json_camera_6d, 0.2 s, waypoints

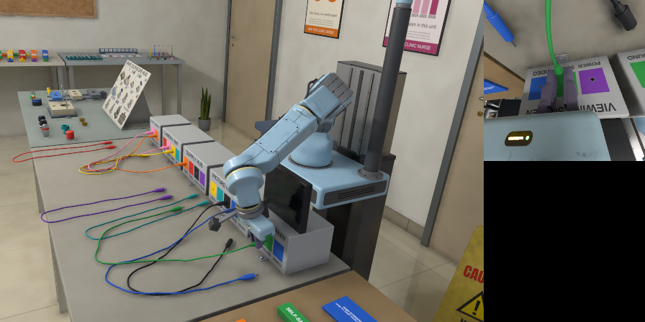R 34 201 1053, 16 87 47, -49 -35 80, 11. Base. Camera 630, 7 -93 -37
{"arm": {"position": [0.034, 0.201, 1.053], "rotation": [-0.859, 0.358, -0.367, -0.487, -0.346, 0.802], "gripper": 0.011}, "base": [0.000, 0.000, 0.000]}

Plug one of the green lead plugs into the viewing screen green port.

{"arm": {"position": [0.040, 0.200, 1.056], "rotation": [-0.858, 0.358, -0.367, -0.487, -0.346, 0.802], "gripper": 0.000}, "base": [0.000, 0.000, 0.000]}
